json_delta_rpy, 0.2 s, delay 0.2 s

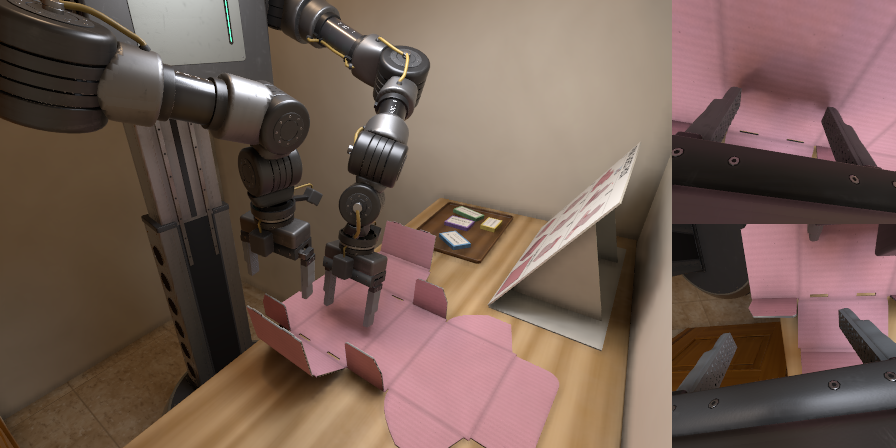R 427 -67 117, -8 2 -100, 97 25 -8, 109. L 500 29 33, 2 -22 -98, 100 7 0, 86. Base. Camera 887 -366 488, -65 62 -45, 70 71 -3

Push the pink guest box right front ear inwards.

{"right": {"position": {"x": -0.2, "y": 0.9, "z": -0.7}, "rotation": {"roll": 0.0, "pitch": 0.1, "yaw": -0.1}}}
